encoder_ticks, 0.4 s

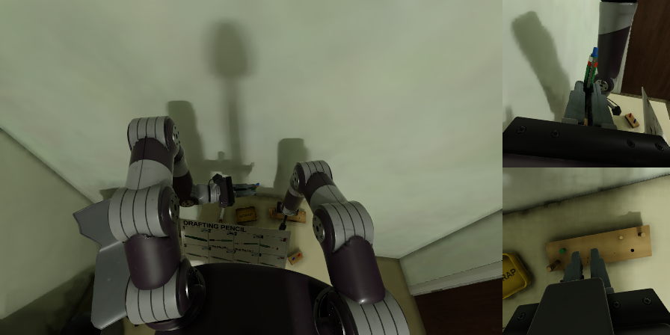R joints -15 69 25 80 22 -16 -6, 498 -98 69, 36 -1 -93, -2 -100 0, 16. L joints 15 39 29 115 -83 -78 162, 414 59 363, 35 -91 -22, -92 -29 -26, 12. Torso joints 869. Base. Camera 20 10 980, 63 8 -78, 13 -99 0
1882,2835,2329,2962,2294,1867,1978,16,2219,2491,2376,3354,1099,1162,3888,12,869,0,0,2048

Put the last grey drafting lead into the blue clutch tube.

1881,2838,2333,2958,2289,1860,1985,0,2219,2491,2376,3354,1099,1161,3887,0,869,0,0,2048
